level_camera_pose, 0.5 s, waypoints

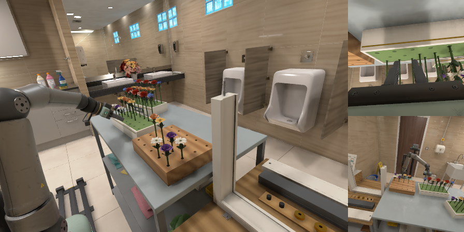R -331 311 864, 61 64 47, -61 0 79, 28. Base. Camera 566, -4 35 93, 99 10 0
R417578466561564547439500579028 B500500500

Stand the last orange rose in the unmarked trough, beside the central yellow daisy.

R450577430561566544442499581028
